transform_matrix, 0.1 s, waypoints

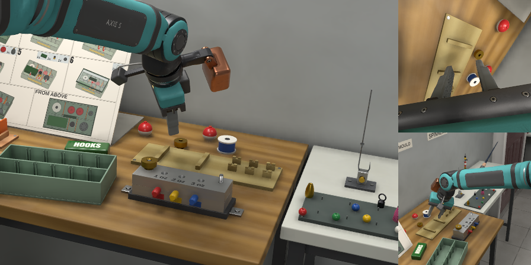R 723 162 101, 40 20 -90, 47 80 38, 42. Camera -188 -631 581, 73 57 -39, 64 -77 6
matrix: -0.790 0.465 0.399 0.723 0.569 0.799 0.195 0.162 -0.228 0.381 -0.896 0.101; gripper: 0.042

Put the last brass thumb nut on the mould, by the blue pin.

matrix: -0.848 -0.044 0.528 0.760 0.110 0.960 0.257 0.178 -0.518 0.276 -0.810 0.101
